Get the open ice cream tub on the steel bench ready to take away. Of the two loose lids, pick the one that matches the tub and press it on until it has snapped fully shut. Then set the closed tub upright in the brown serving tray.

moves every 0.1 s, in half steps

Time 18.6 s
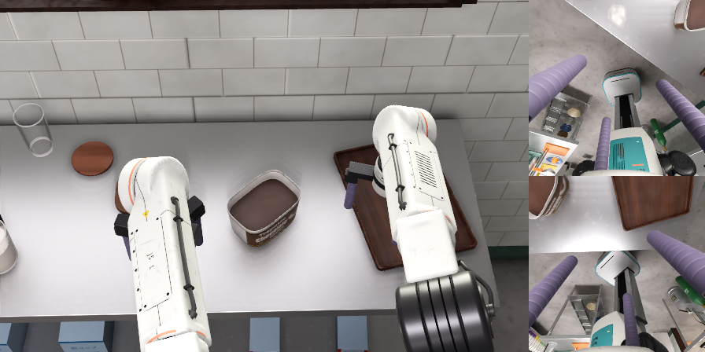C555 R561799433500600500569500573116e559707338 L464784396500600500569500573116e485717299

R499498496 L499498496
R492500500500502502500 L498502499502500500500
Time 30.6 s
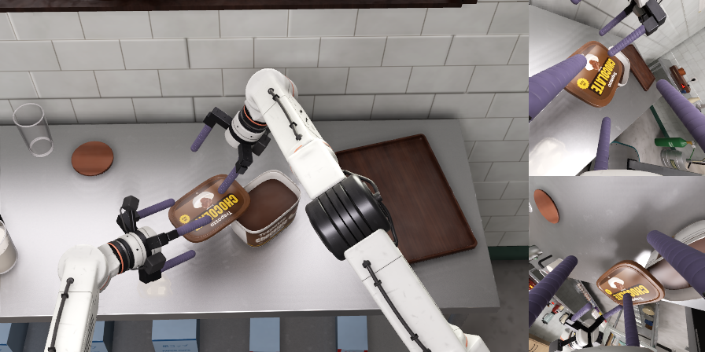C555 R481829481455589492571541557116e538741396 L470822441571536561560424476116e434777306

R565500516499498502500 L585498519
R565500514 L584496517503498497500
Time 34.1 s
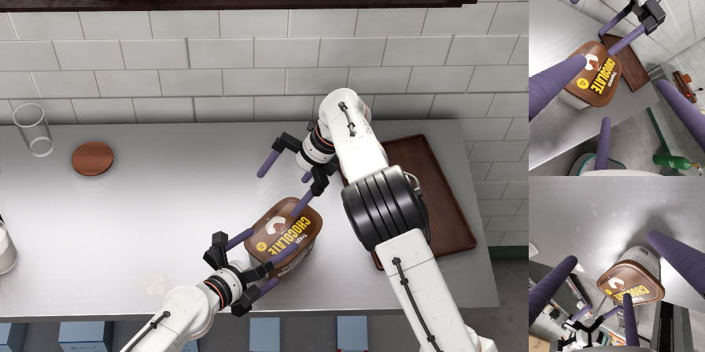C555 R516836469457589487564541565116e549729392 L510829428563536569562424483116e431772300

R496504493 L506500499
R499500496 L503500495
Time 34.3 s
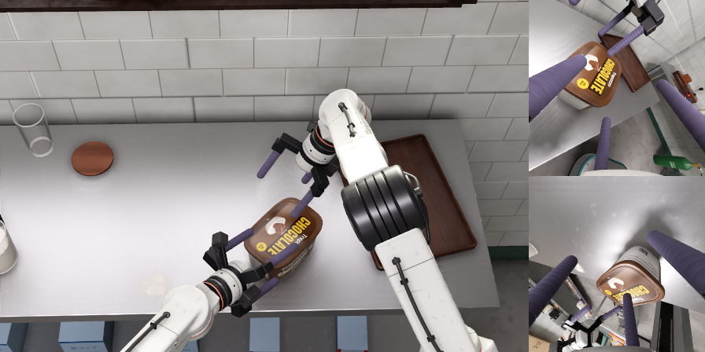C555 R516836469456589487564541565116e549729392 L510829428563536569562424482116e431772300

R502498500 L500496492
R505488503499502502500 L498488492501500498500
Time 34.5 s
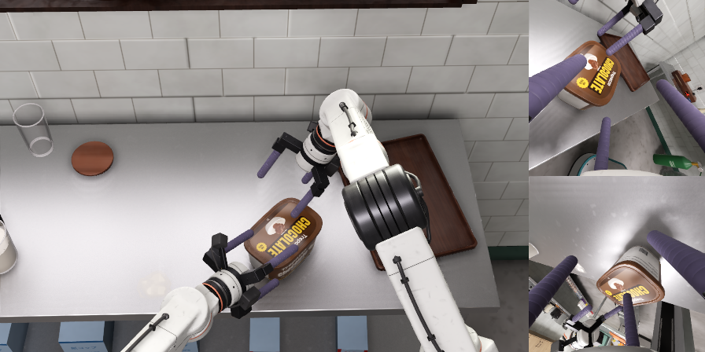C555 R516836470456589486564542564116e549729393 L510829427564535569562423482116e430773300

R504478501499498502500 L500478492501498498500
R498474492e497498497 L508474498501498498500
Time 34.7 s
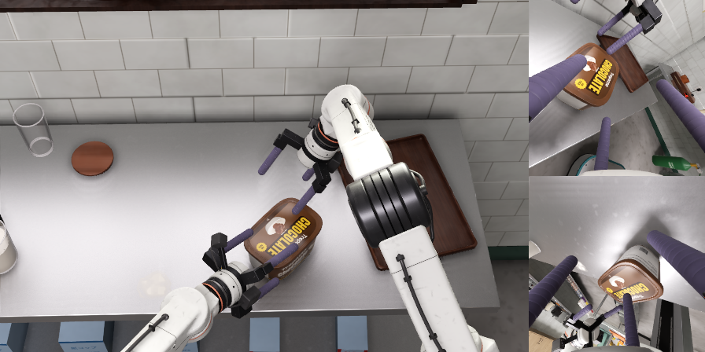C555 R516834470455588485563543565116e551729393 L511826427563534569561423482116e430772299

R488476482500498500500 L514476507500496500500
R480486476 L518484514
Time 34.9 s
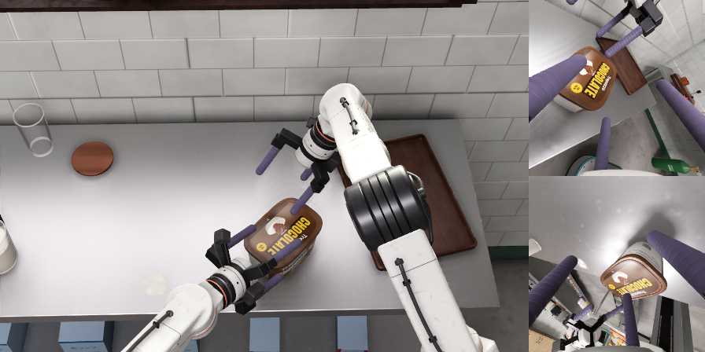C555 R515831468456588485563543565116e550728391 L512824429562535570562423483116e431770300

R480496474 L521496518
R485504481 L516504515
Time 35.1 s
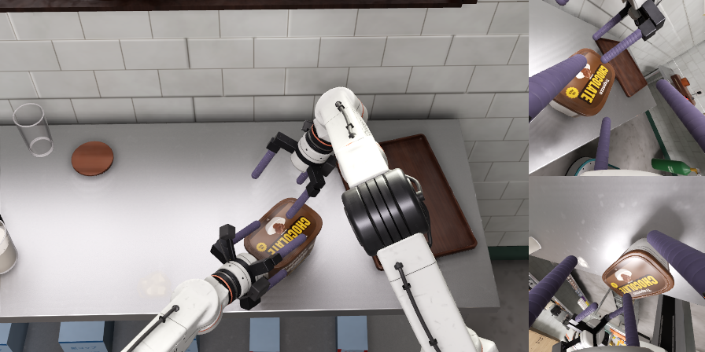C555 R512832466456588485563542565116e549727389 L515824431562535570562423483116e433770302

R491510490 L510510508
R496514493 L502512501
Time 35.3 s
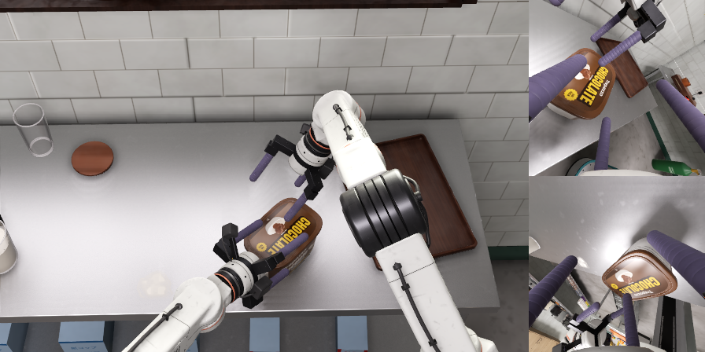C555 R512833465456588485563543565116e548727389 L515826432562535570562423483116e434771304

R499514496 L501514498
R501510496 L501512496
